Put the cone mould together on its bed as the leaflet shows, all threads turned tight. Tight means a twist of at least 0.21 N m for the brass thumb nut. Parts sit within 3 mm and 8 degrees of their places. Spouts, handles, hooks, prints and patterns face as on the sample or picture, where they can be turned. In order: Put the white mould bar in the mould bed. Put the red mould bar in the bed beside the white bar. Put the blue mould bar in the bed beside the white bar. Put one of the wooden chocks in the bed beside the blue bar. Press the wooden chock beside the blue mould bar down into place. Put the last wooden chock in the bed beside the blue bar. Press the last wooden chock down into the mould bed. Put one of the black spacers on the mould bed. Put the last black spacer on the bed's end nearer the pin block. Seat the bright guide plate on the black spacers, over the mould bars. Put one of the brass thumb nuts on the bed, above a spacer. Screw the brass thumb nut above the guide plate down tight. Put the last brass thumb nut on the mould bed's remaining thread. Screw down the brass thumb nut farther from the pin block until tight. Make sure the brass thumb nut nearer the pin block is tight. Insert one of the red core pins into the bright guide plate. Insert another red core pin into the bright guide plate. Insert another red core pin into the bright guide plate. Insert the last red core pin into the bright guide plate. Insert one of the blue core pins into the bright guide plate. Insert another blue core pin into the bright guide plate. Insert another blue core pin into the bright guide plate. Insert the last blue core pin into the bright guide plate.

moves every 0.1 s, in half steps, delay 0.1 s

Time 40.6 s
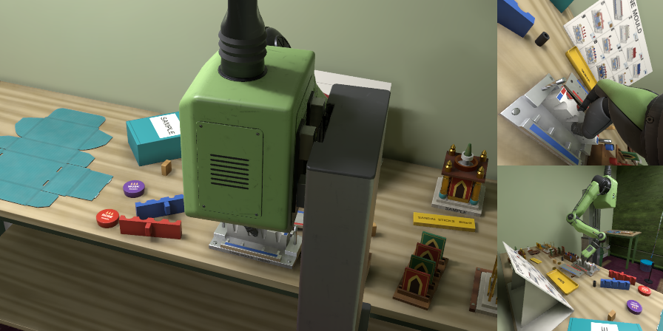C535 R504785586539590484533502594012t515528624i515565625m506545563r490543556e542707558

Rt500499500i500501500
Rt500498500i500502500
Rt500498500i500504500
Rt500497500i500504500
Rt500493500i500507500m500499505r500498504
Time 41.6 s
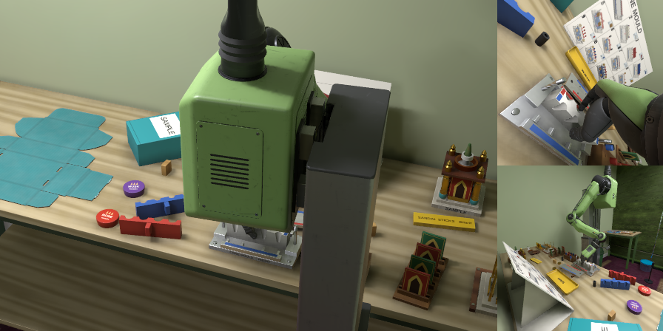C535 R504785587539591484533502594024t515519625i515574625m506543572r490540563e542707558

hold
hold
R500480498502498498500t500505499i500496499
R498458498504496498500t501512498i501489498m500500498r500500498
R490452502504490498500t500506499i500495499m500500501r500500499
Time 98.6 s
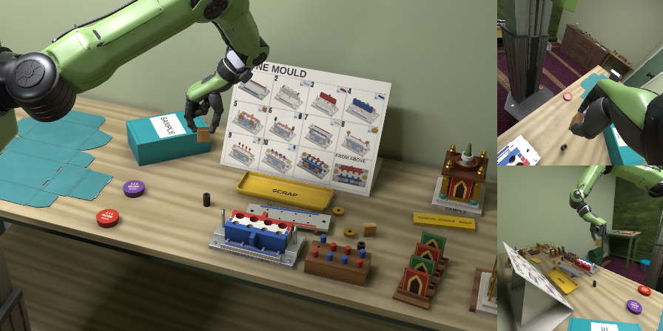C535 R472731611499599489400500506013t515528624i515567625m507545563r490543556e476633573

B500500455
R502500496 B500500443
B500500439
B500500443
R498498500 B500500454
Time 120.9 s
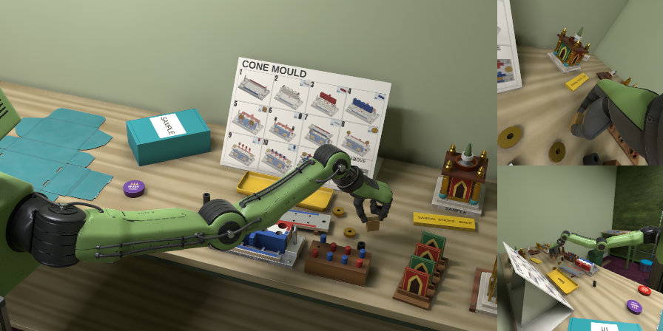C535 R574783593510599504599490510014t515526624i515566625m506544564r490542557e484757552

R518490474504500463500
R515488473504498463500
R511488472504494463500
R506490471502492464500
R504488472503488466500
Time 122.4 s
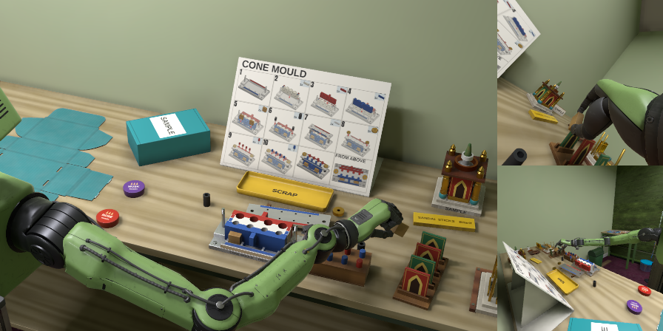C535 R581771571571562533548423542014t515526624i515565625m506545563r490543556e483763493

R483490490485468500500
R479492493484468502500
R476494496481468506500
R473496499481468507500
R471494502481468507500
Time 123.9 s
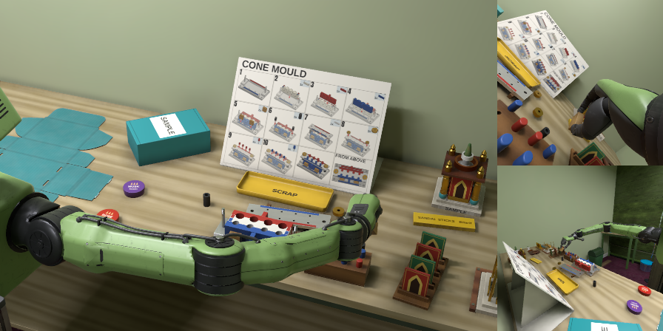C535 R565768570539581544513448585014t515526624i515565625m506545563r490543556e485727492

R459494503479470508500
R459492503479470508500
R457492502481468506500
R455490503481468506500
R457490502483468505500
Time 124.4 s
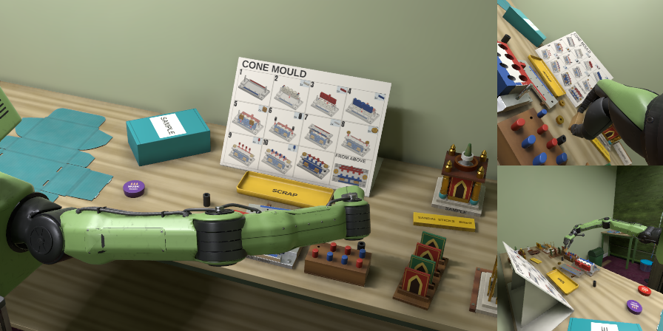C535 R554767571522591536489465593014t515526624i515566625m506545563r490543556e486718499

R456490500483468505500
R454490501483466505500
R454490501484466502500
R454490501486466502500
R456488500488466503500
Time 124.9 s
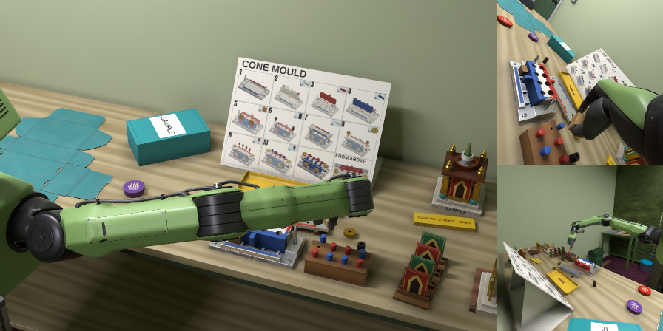C535 R541764571509596526462480590014t515526624i515566625m506545563r490543556e486711507

R456488500488466503500
R456490500488466503500
R457490502490464503500
R459488501490464503500
R458488500490464503500
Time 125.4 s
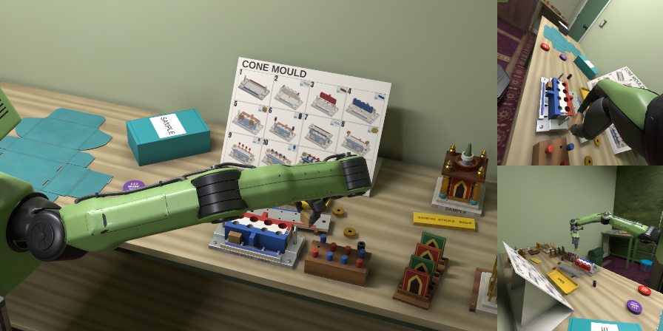C535 R529761571500599517435487575014t515526624i515566625m506545563r490543556e485706515

R459490501493464504500
R459490501493464504500
R461490501493466506500
R463490502493468506500
R469492501495472506500
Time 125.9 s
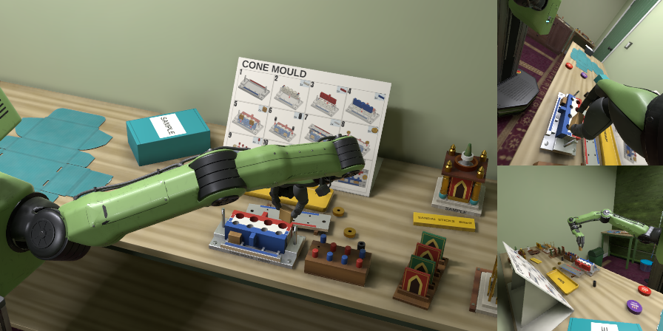C535 R518759571492599508414489550014t515526624i515566625m506545563r490543556e484703524

R475492501497478505500
R484494501497484505500
R488496501499490502500
hold
R498498499500498500500
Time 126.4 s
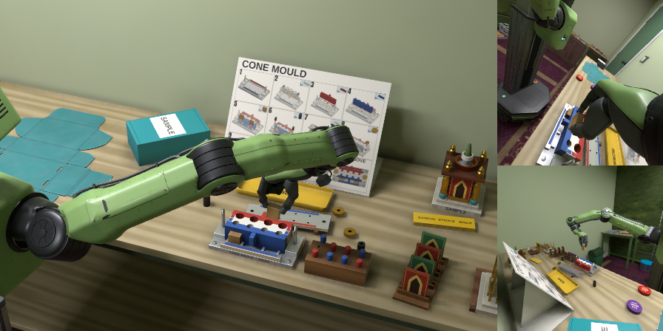C535 R512757571487599503407487533014t515526624i515566625m506545563r490543556e483701529

hold
R500500500
hold
hold
R500504500e500506500
R500518500e500518500
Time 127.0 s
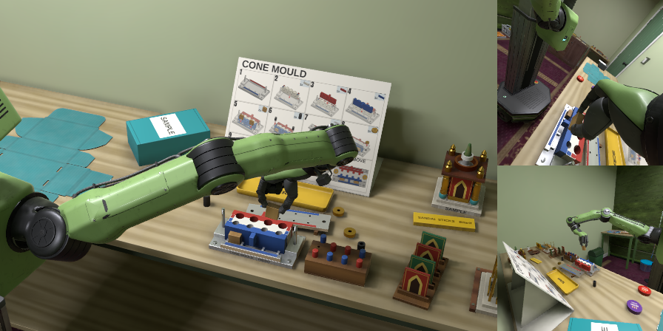C535 R512757571487599503406487532014t515526624i515566625m506545563r490543556e483701529

R500534500e500532500
R500546500t501518495m500500499e502542499
R498552501e502546499
R498548499e500544500
R499538498e500542500
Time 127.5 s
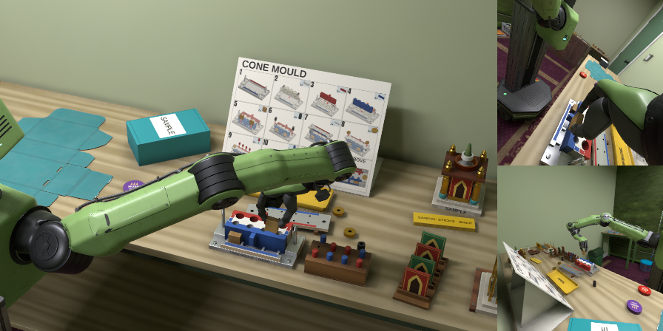C535 R512768571487599503406487532014t515526624i515566625m506545562r490543556e483710529

R500524500e498534499
R498510501
hold
hold
hold
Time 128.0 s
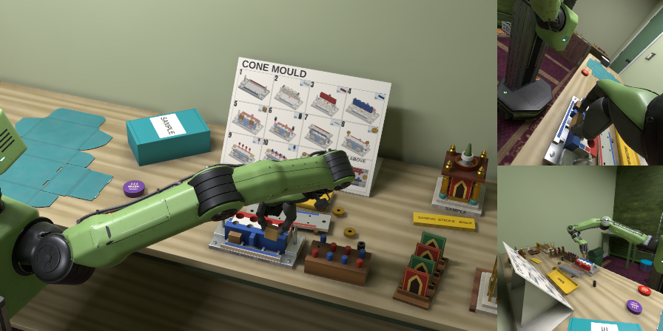C535 R512772571487599503406487532014t515526624i515566625m506545562r490543556e483717529

hold
R502516499500502500500
R501532498
R501538498499502502500
R500536500
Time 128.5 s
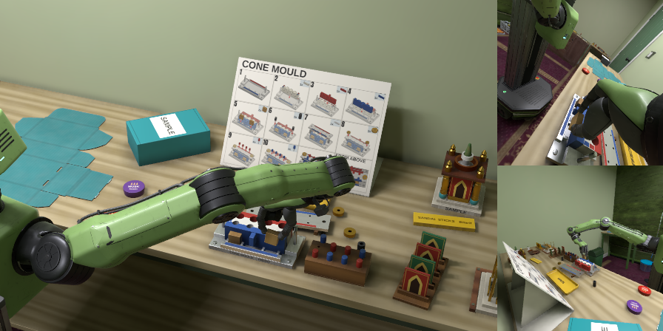C535 R512777571486599503407486533014t515526624i515566625m506545562r490543556e484718529

R500524506499500498500
R501512510501500496500
R500508508
R501506502502500499500
R500506500504500499500
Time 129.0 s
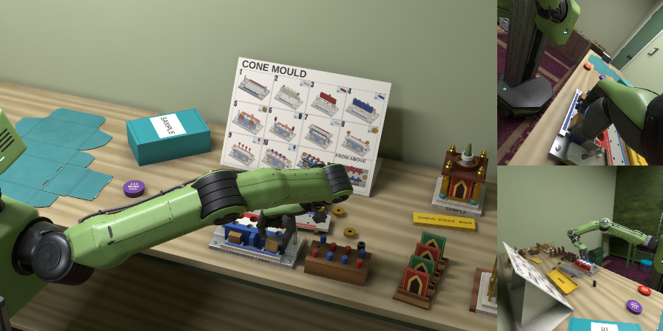C535 R512782572488599503407488534014t515526624i515566625m506545562r490543556e484720530

R500506500504500499500
R500506500
hold
hold
R500508500502500499500t502527490i504474489m500500501
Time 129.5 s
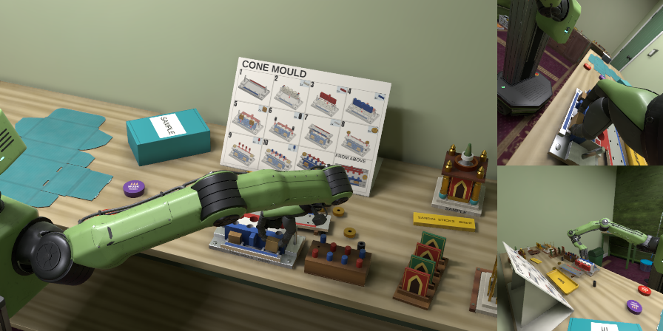C535 R512782572488599505407487534014t515526624i515566625m506545562r490543556e484720529

R500510500t503534486i506467485
R499508498502500501500i507466484
Rt504534486i507465484
R500508500
hold
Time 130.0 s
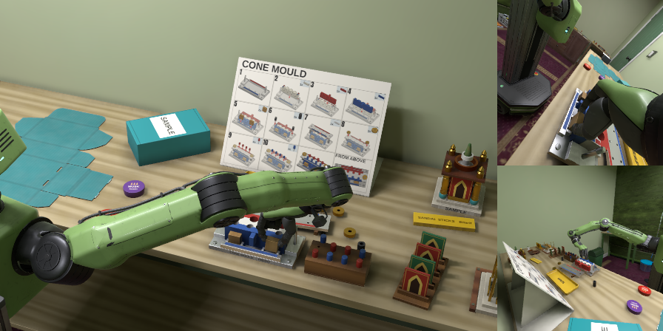C535 R512783572489599507407487533013t514528624i515566625m506545563r490543556e484720528

hold
R503508497500502500500
R505508496502502499500
R507508494
R509508493504500499500
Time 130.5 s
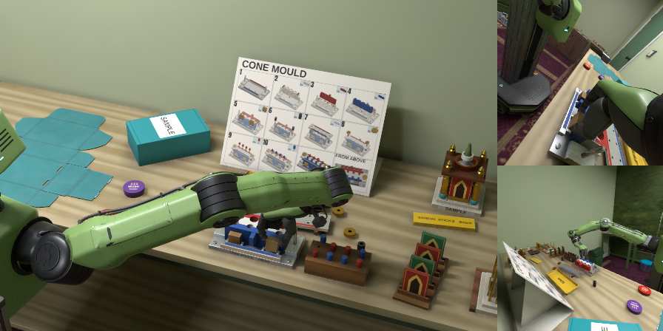C535 R513783572489599507407487534012t514528624i515566625m506545563r490543556e485720528

R509508495
R509508495
R506510498
R502510501498500501500
R501512504494500500500
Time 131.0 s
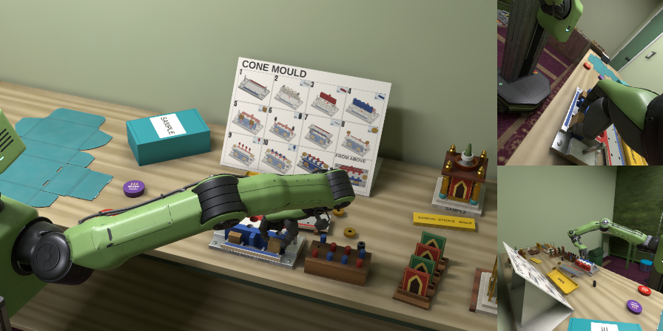C535 R514783571489599509407487533012t514529623i515567625m506545563r490543556e485721527

R499512504490500501500
R498514507490500501500
R497514505490498501500
R497512503
hold
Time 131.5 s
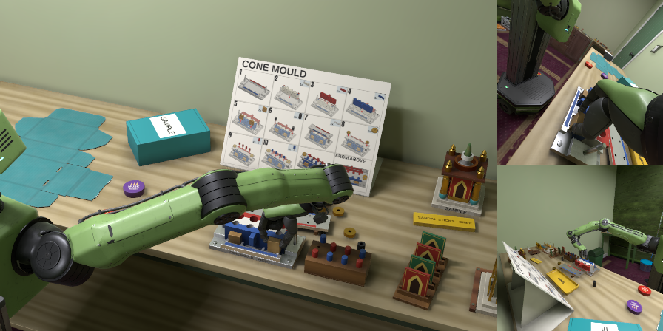C535 R513784572490599501406490533013t514528624i515566625m506545563r490543556e484721531

hold
R500508500
Rt503526491i505472489
R500506500t501509498i502490498
Rt500499500i500501500
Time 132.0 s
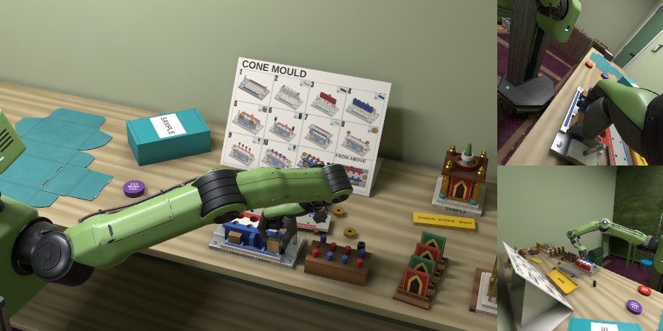C535 R513784572490599501406490533013t515528624i515567625m506545563r490543556e484721532

R498504501t500498500i500502500
R498500499499500502500t500497500i500503500
Rt500497500i500504500
Rt500496500m500499505r500498504
Ri500501500m500498507r500497506
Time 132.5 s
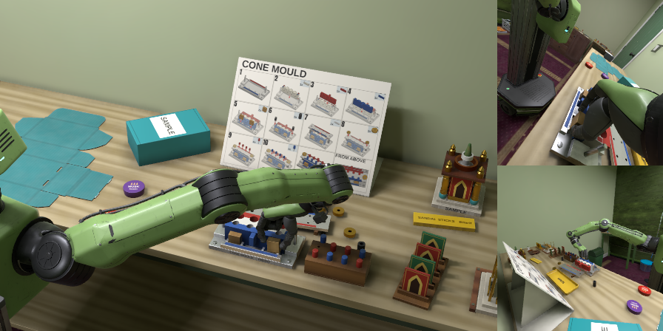C535 R513784572489599500406489534020t515524624i515571626m506545563r490543556e484721532

Rm500498508r500498508
Rt500500501m500500506
R499500502m500500502r500500504
R499502502t500501500m500501502
R499502502
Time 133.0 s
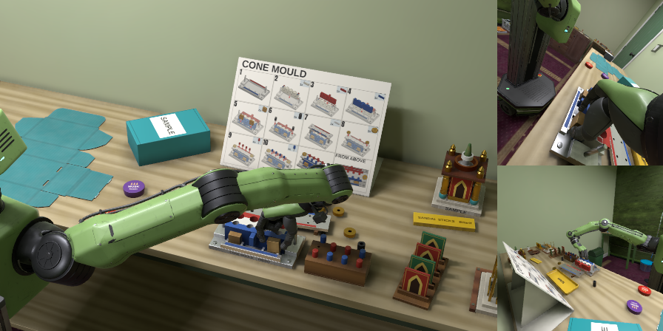C535 R513784572489599500406489534021t515521625i515572626m506543572r490540565e484721532

R501500502500500500500r500500501
Rm500500501
R500500500
Rt500504500i500495500
Ri500494500
Rt500504500i500493500
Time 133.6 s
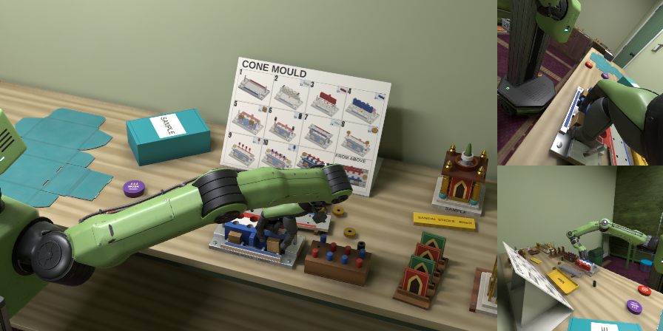C535 R513784572489599500406490534020t515523624i515571626m507543574r490540566e484721532

Rt500499500i500493500
Rt501506499i501492498
Rt502522494i503478492m500500498r500501498
Rt504536486i506467484m500500497r500500497
Rt504539484i507464482m500500497r500500497
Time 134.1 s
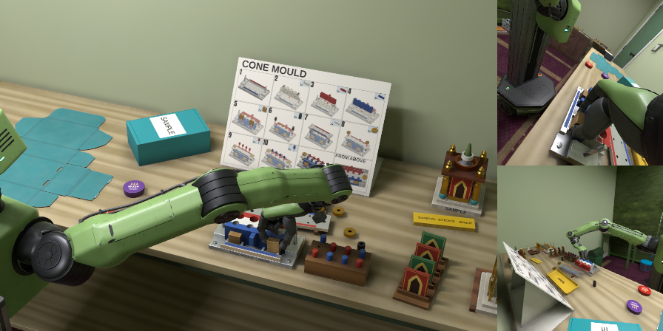C535 R513784572489599500406490534014t515525624i515565625m507543573r490540565e484721532

Rt504539483i507463481m500500497r500500497
Rm500500497r500500497
Rt505538483m500500497r500500497
Rm500500497r500500497
hold
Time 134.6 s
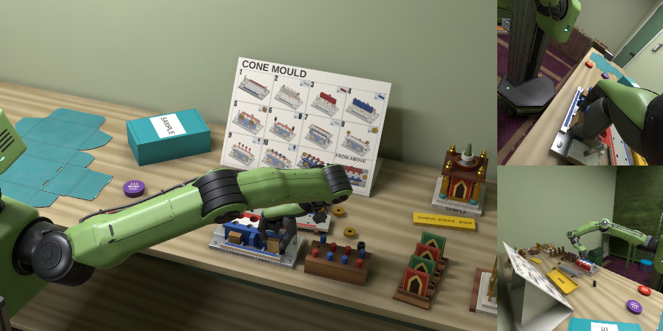C535 R513784572489599500406490534013t515526624i516565626m507544568r490540560e484721532

R498498501m500500497r500501497
R498494501
R498488501m500500497
R496484501m500501498r500501499
R496482501
R498486499
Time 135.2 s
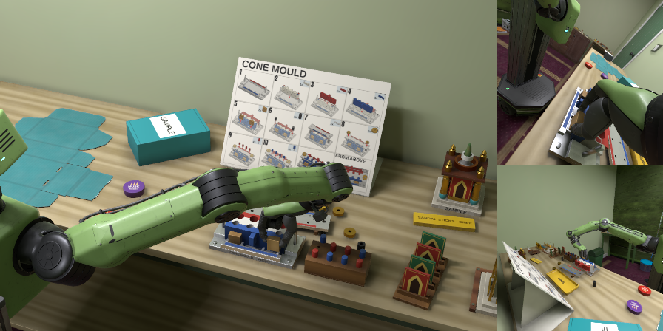C535 R513783573489599500406490534013t515526624i516565626m507544564r490542557e484720532

R500488500
R498488501
R498488501
R498492501
hold
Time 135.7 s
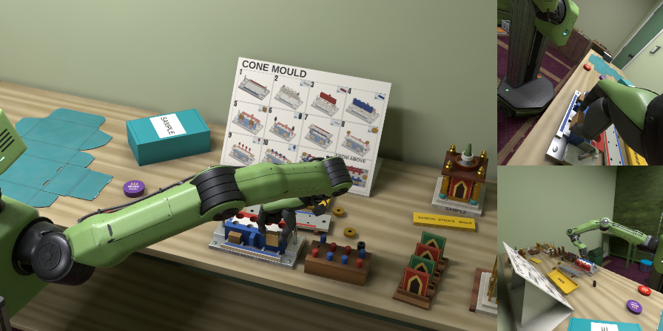C535 R512779573489599500406489534013t515526624i516565626m507545563r490542556e484719532

hold
R500498500
R500490500e499492498
R500476500e499476498
R500462500e499462498
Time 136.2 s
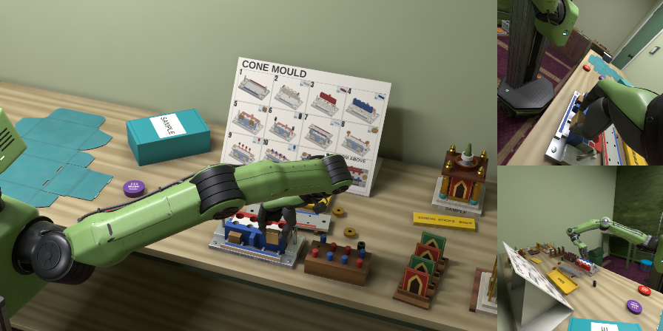C535 R512777573489599500406489534013t515526624i516565626m507545563r490542556e483718532

R498450501e499454498
R498448501e499454498
R500454500e499456498
R500456500e500458500
R500460500e500460500
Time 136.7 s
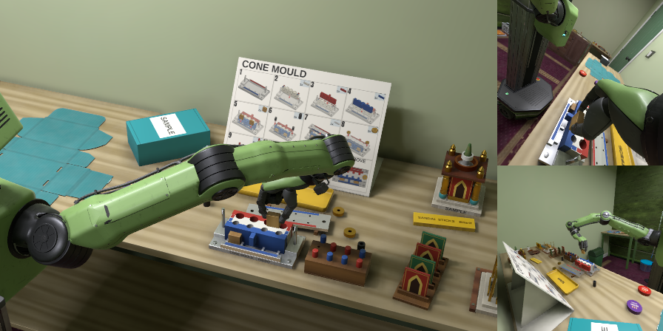C535 R512764573489599500406489534013t515526624i516565626m507545563r490542556e483707532

R500460500e499460498
R500466500e502462499
R500480500t506538483m500501499r500501499e502472499
hold
hold
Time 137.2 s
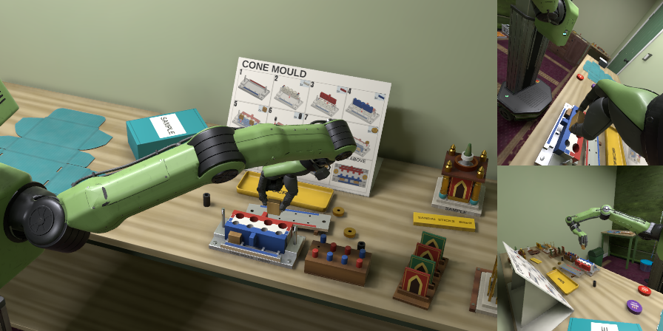C535 R512756573489599500406489534014t515526624i516565626m507545563r490543556e483696532

hold
hold
hold
R504508484501504504500
R509520466505506509500
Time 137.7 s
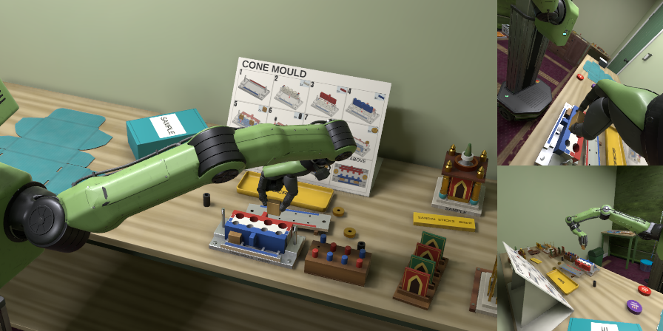C535 R512756572489599500407489534014t516526624i516565625m507546562r490543555e483696532

R516534446506508513500
R518540432506510515500
R516544427507512517500
R514544425508514514500
R512540434507512510500
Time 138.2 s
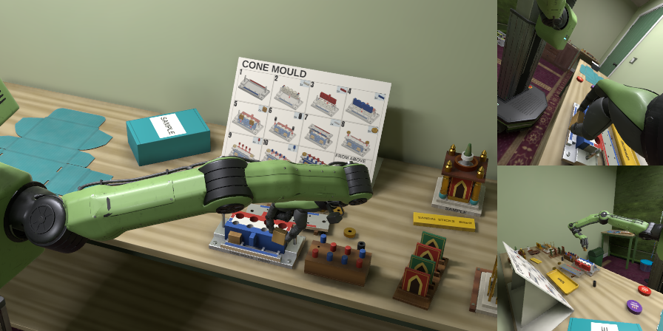C535 R516767556476597508413475542014t516526624i516565625m507546562r490543555e488706521

R509532443505510509500
R505524459504508507500
R502516470503506503500
R502508485501502502500
hold
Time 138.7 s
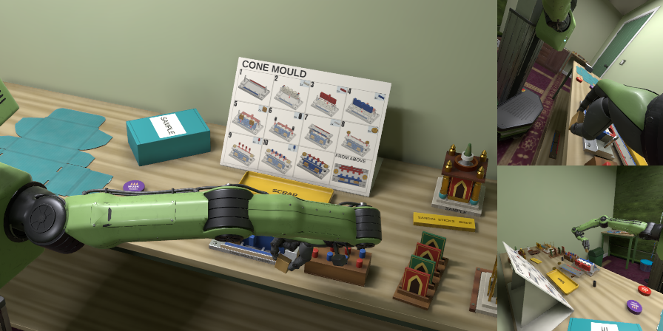C535 R518774544470594515418467547014t516526624i516565625m507546562r490543555e489715511

hold
hold
B500500501
B500500511
B500500528
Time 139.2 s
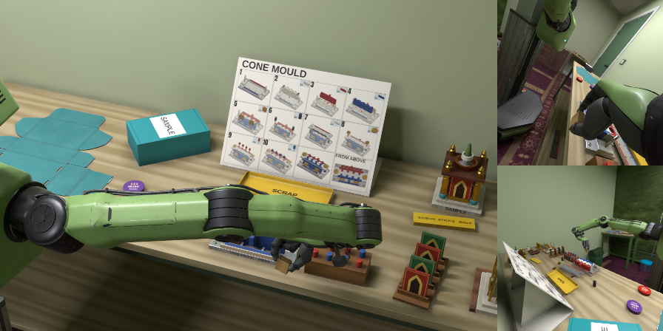C535 R518774544470594514418467547014t516526624i516565625m507546562r490543555e489715511

R499500504 B500500545
B500500552
B500500547
R498498500 B500500532
B500500513
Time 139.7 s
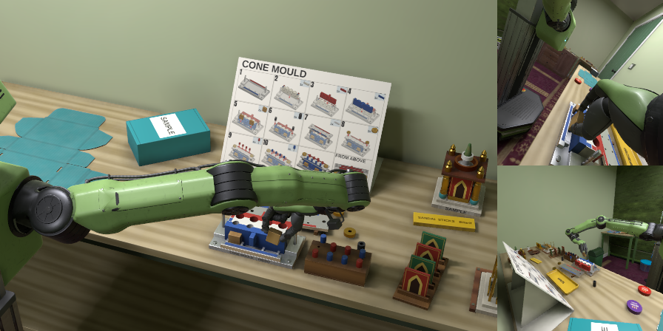C535 R513774570469594509411467533014t516526624i516565625m507546562r490543555e490715531

R502500496
R502500496
hold
hold
hold
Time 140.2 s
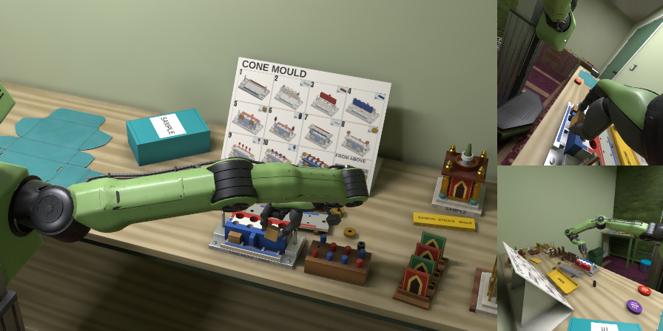C535 R513774571468594509411467532014t516526624i516565625m507546562r490543555e490715534

R498504502502500500500t505533487i505468486
R496510504t504529489i504472488
R496522504502500498500t504527491i504474490
R498532502502500496500t503525492i504476491
R498534500t502523493i502477492
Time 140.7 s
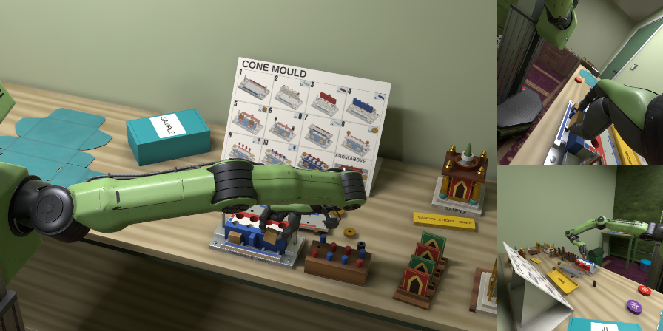C535 R512777571470595510411468532014t517526624i519565626m507545562r490543555e490716533

R498530500500500496500t502522493i499478492
R501520506499500494500i501480493
R501510510499502494500t502521494
R501506506i503481493
R500506502502500498500t501520494
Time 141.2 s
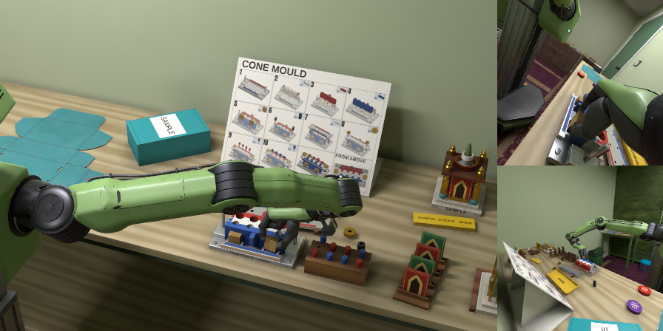C535 R512783573473596510410471533015t517525624i515565625m507545562r490543555e490717534

R500508500504500498500
R500508500i503482494
Ri503481494
Rt500519495
Rt500518495
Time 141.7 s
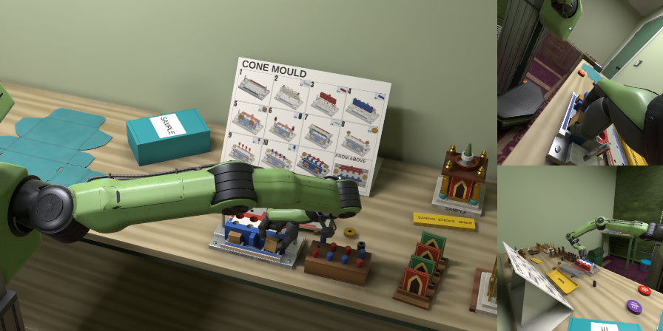C535 R512784573475596512409472532014t517527624i515566625m507545562r490543555e491717534

hold
Rt501522494i504476492r500500501
R498508500502500500500t502533488i507466485m500499501
Rt502534486i507464483
R500508500502502500500t502534486i507463483
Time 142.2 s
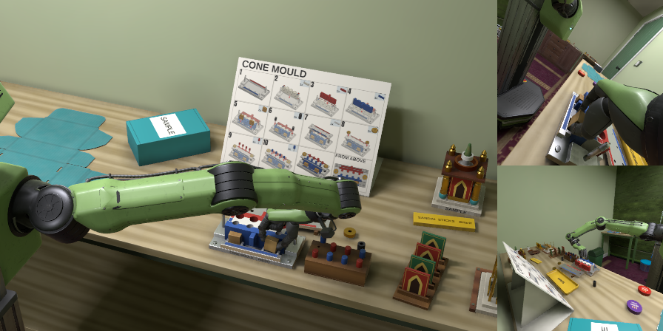C535 R512784573475596513409472532013t517527624i515566625m507545563r490543556e491717533

hold
hold
hold
R500508498502500500500
R504508496
R506508495504500500500
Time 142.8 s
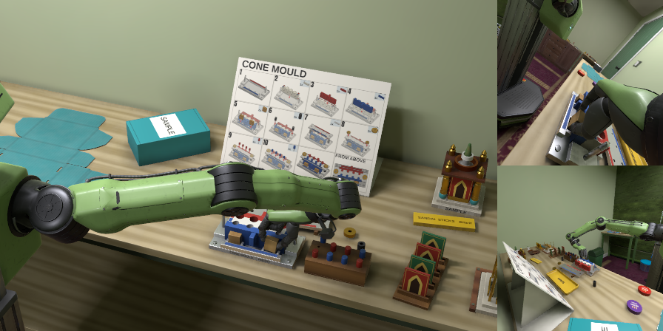C535 R512784573475596514409472532012t517528624i515567626m507544563r490543556e491717533

R506508495504502500500
R508508495504502500500t501532487i507462482m500501499r500500499
R508506495504500498500
R506506497502500498500
R504506500498500498500
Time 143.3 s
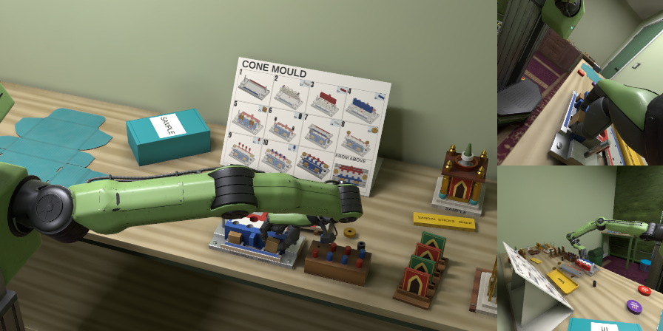C535 R513785572476596517409471531012t515529624i515567626m507545562r490543556e491718531

R502508502492500499500
R501510506490500499500
R501510506490500497500
R499510506490500499500
R498510504492500499500
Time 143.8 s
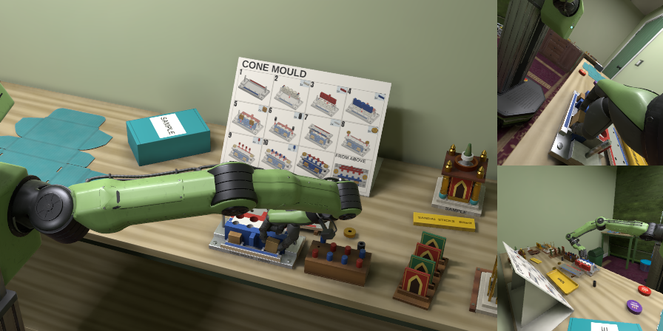C535 R513785572476596511409474532013t515528624i515567626m507545562r490543555e491718534

hold
hold
R500506502500500500500t502525491i505471489
R498504502t501509498i502490498
R498502502t500499500i500501500
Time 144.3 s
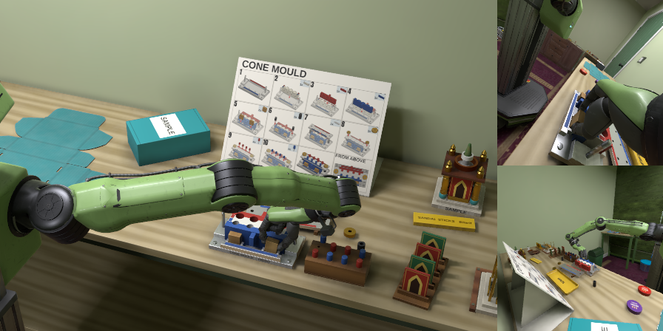C535 R513785572476597508409475533013t515528624i515566626m507545562r490543555e490717536

Rt500498500i500502500
R498502502500500500500t500497500i500503500
R498500500t499497500i500504500
Rt500496500m500499505r500498504
Rm500499506r500499505
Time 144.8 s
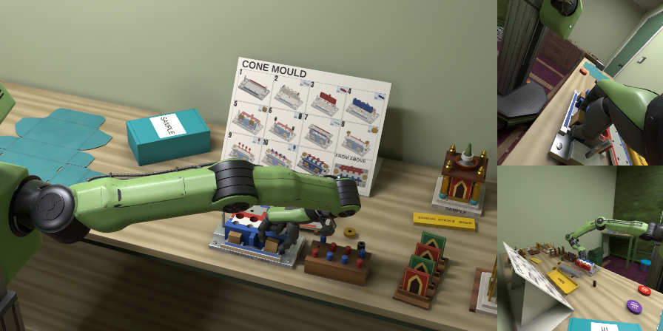C535 R513786573476597508409474532019t515524624i515570626m507545562r490543555e490717536

R500498500t500499500m500500506r500499505
R500490500500500502500m499500506r500499506
R500482500500498502500i500499499m499499505r500499505
R500480500500498502500m500500502r500499504
R502482500m500500502
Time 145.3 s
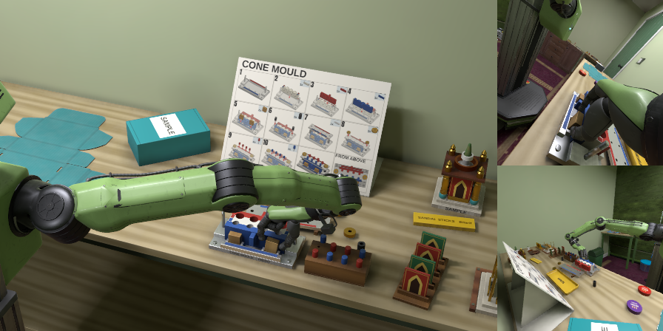C535 R513784573475596508409473532022t515522624i515572626m506544571r490541564e490717536

R512486495500502498500m500500502r500500501
R521488490500504496500
R523494487499504494500
R521500488499504494500
R513508493500504496500
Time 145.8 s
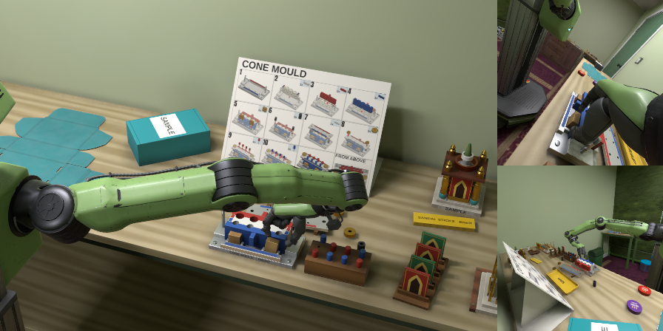C535 R517780571477597508409476534021t515522624i515572625m506544574r490540566e490717536

R504512500
R498514502500502498500e500502498
R498514502
R498518500
R500522500500502498500
